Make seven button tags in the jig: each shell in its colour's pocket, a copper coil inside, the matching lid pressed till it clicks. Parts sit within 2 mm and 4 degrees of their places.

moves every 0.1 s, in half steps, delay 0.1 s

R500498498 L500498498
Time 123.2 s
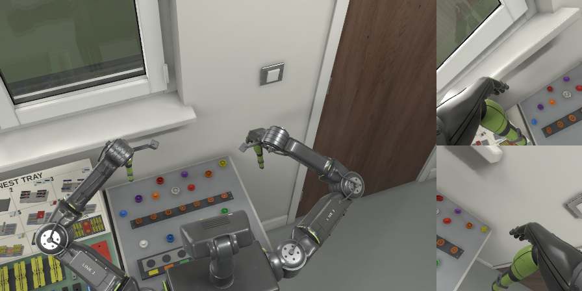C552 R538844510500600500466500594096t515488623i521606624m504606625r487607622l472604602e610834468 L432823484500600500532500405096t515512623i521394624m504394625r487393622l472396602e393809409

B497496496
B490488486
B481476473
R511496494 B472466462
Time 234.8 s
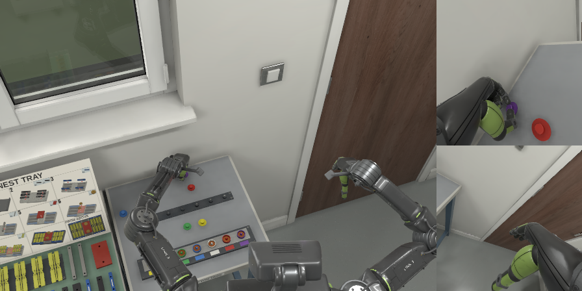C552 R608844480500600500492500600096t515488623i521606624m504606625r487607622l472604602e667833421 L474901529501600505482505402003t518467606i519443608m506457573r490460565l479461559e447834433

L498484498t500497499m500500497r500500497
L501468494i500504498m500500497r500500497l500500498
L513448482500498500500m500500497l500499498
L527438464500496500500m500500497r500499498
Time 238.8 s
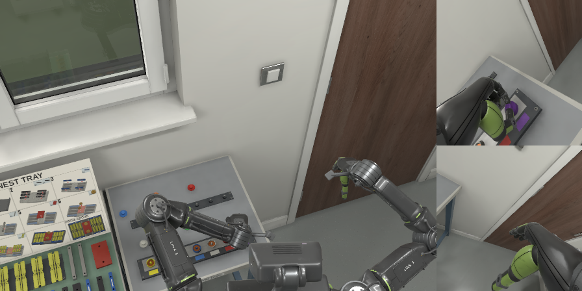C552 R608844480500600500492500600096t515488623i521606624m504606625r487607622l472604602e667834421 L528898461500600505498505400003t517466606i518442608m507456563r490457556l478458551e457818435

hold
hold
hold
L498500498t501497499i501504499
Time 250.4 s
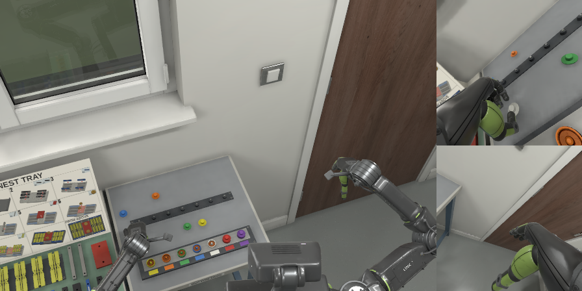C552 R608844480500600500492500600096t515488623i521606624m504606625r487607622l472604602e667834421 L439899453499600505525505403013t517473607i518433608m506456574r490460566l479461559e414846357

hold
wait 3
L502496502
hold
hold
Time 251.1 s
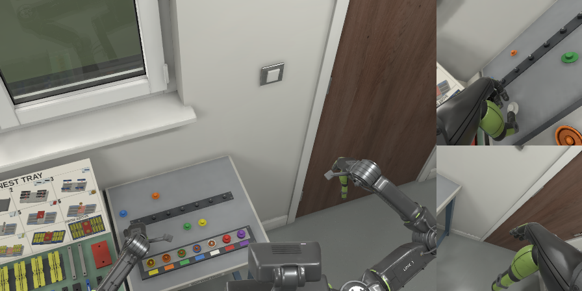C552 R608844480500600500492500600096t515488623i521606624m504606625r487607622l472604602e667834421 L439899453499600505525505403013t517473607i518433608m506456574r490460566l479461559e414846357

hold
L500506500t500495500i500506500
L500512500
L500510500
L500504500i501506499
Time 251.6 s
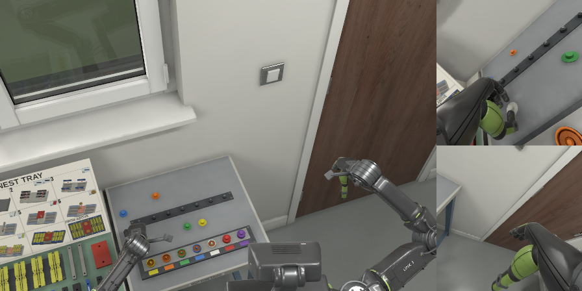C552 R608844480500600500492500600096t515488623i521606624m504606625r487607622l472604602e667834421 L439901453499600505525505403007t517469607i518438608m506456574r490460566l479461559e414846357

Li501506500
Lt501498500
Lt500497499
Lt500499499i500502499
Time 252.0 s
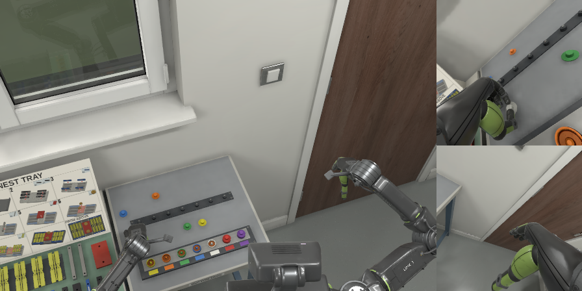C552 R608844480500600500492500600096t515488623i521606624m504606625r487607622l472604602e667834421 L439901453499600505525505403003t517467607i519443609m506456574r490460566l479461559e414846357

Lt500498498i500503498m500500497r500500498l500500498
L500498500r500500497
L502486500t501497499i501505498m500500497l500500497
L504470501500498500500m500500497r500500497
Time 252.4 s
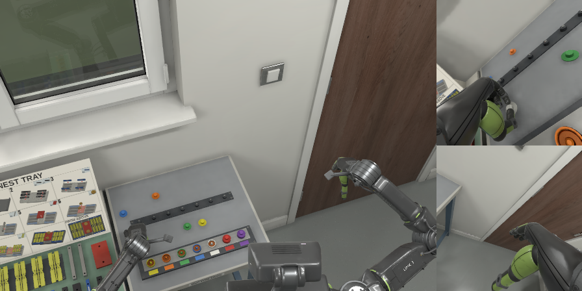C552 R608844480500600500492500600096t515488623i521606624m504606625r487607622l472604602e667834421 L439900453499600505525505403003t518467607i518443608m507456571r490460563l479461557e414846357

L518454499500494500500t500497498m500500497r500500497l501499498
L541444497500490500500t500498498i501504498m500500497r500499498l500499498
L570452496500488500500
L592470496500486500500
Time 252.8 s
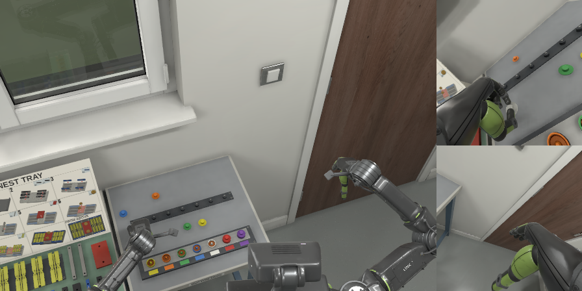C552 R608844480500600500492500600096t515488623i521606624m504606625r487607622l472604602e667834421 L445891453499600505530505405003t518467607i519443609m507456568r490460561l479460555e414844360

L602486498500484502500t499498498
L606494497500484502500t499497498e514444624
L606498497500484500500i500505497r500499499e529442635
L606498498500484500500m500500499l501500499e549444647
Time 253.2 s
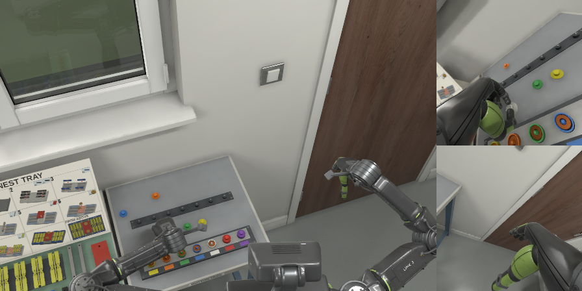C552 R608844480500600500492500600096t515488623i521606624m504606625r487607622l472604602e667834421 L468889452498600505541506409003t517467607i519443609m507456568r490459560l478460555e414835380

L604500498498486500500e568452646
L605500494500486498500t500497498i501505497e587452639
L599508493500486498500e600462625
L588514495500486500500
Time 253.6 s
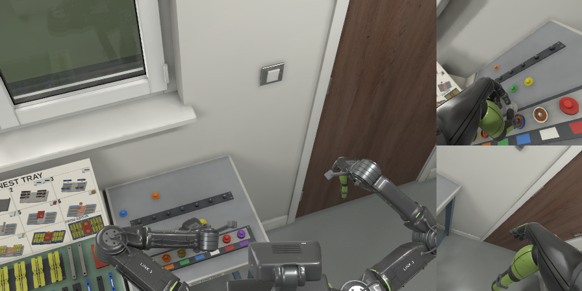C552 R608844480500600500492500600096t515488623i521606624m504606625r487607622l472604602e667834421 L491889452497600505551506414003t517467607i518443609m507456567r490458560l479460554e428824412

L558520496500490500500
L527522497
L507514497500498498500
Lt500498499i501504498
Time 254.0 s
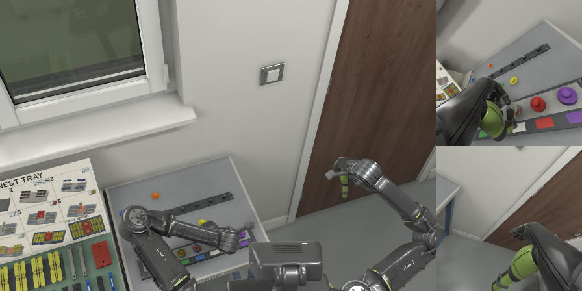C552 R608844480500600500492500600096t515488623i521606624m504606625r487607622l472604602e667834421 L501894451497600505556506417003t517467607i518443609m507456567r490459560l479460554e444823428

hold
Lm500500501l500500501
Lr500500501
hold
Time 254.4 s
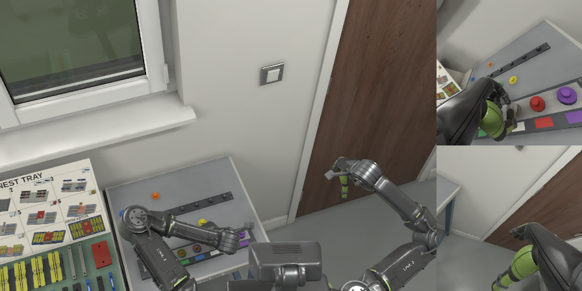C552 R608844480500600500492500600096t515488623i521606624m504606625r487607622l472604602e667834421 L501894451497600505556505417003t518467607i519443609m507456567r490458560l479460554e444824429

hold
L496500497
hold
hold
hold
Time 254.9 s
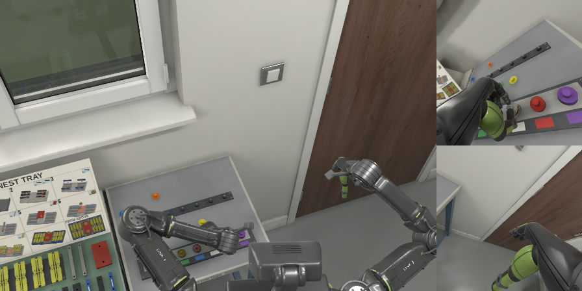C552 R608844480500600500492500600096t515488623i521606624m504606625r487607622l472604602e667834421 L501894451497600505556505417003t518467607i519443609m507456568r490459560l479460555e444824428

L498504498
L496508497i501505497
L496508497
L498506498r500500499
L500508498l500500499
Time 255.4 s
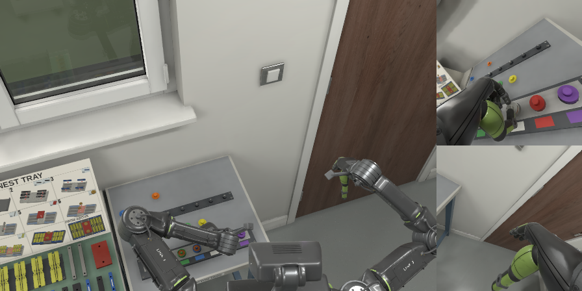C552 R608844480500600500492500600096t515488623i521606624m504606625r487607622l472604602e667834421 L501896451497600505556505417003t518467607i519443609m507456568r490459560l479460555e444825428

L500512498
L498514498m500500499
L498518498t500497499i501506497
L498520498i501507497m500499498r499499498l500499499
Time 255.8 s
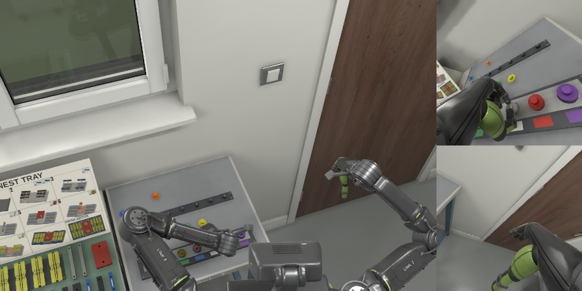C552 R608844480500600500492500600096t515488623i521606624m504606625r487607622l472604602e667834421 L501897451497600505556506417003t517467606i519442608m507456568r490459560l478460554e444826429

L498518498t500496499m500500497l500499498
Li501508496m500500497r500499498
Lt500495498i501509496m500500498r500499498l500499498
L496508497t501494498i501508497
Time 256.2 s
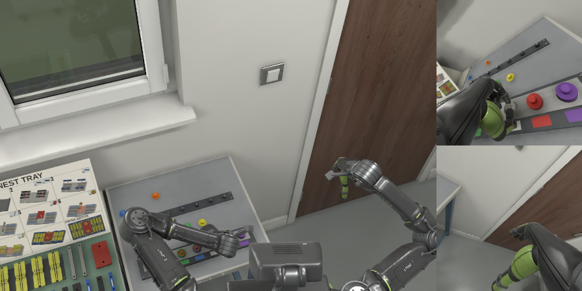C552 R608844480500600500492500600096t515488623i521606624m504606625r487607622l472604602e667834421 L501899451498600506556506417003t517467606i519442608m507456564r490457557l478459552e444827429

L496504497m500499499
L497500495
L496498497
hold
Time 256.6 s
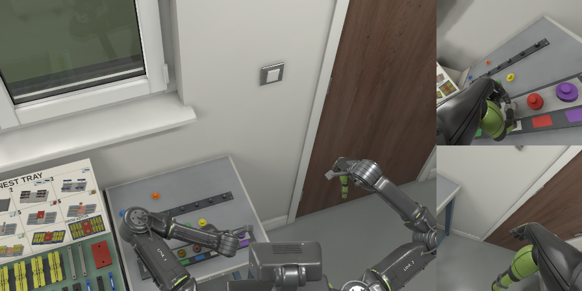C552 R608844480500600500492500600096t515488623i521606624m504606625r487607622l472604602e667834421 L501898451498600505556505417003t517467606i519443609m507455563r490457556l478458551e444827429

hold
L499498496t501495498i501506497
Lt500498499i500502499
L498498498t500501500i500499500
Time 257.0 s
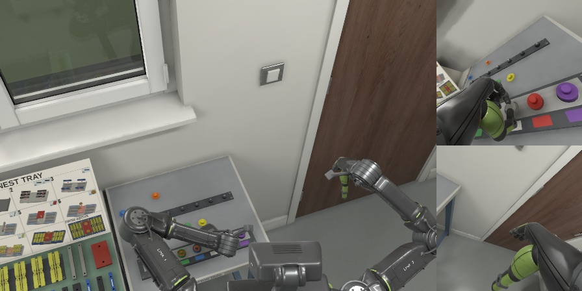C552 R608844480500600500492500600096t515488623i521606624m504606625r487607622l472604602e667834421 L501898451497600505556505417003t518467606i519443609m507455563r490457556l478458551e444827429

Lt500504500i500497500
Lt500506501i500495500
L498496498t499508500i498490499m500501505r500501502l501502502
L498484500t499503500i498493499m500501506r500502506l500501503e499484496
